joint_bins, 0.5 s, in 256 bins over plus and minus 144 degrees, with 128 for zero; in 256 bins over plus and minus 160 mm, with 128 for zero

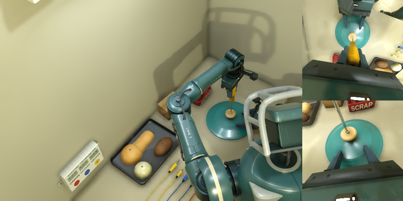R joints 23 38 -46 114 -139 51 4, 465 -70 37, 50 56 -66, 74 -67 -1, 64. L joints 96 5 -89 70 -85 93 105, 501 -27 208, 0 0 -100, -64 77 0, 27. Torso joints 450. Base. Camera -491 410 1552, 62 -6 -78, -23 -97 -11

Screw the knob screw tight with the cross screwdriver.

128 128 128 128 128 128 128 148 127 128 128 128 127 128 94 0 128 128 128 128
